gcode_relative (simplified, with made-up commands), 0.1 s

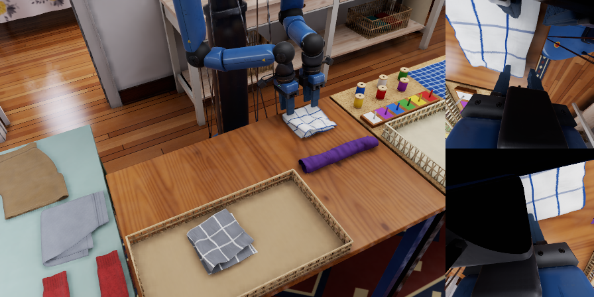R 324 37 42, 13 5 -99, 99 0 13, 34. L 323 141 41, 13 0 -99, -99 0 -13, 38. Base. Camera 1209 -550 872, -68 24 -70, 40 91 -7

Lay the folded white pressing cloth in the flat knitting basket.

T1 G91 G1 X0.1 Y0.1 Z-5.1
T2 G91 G1 X0.0 Y-0.4 Z-4.7 A0.0 B0.0 C0.0 S36.0
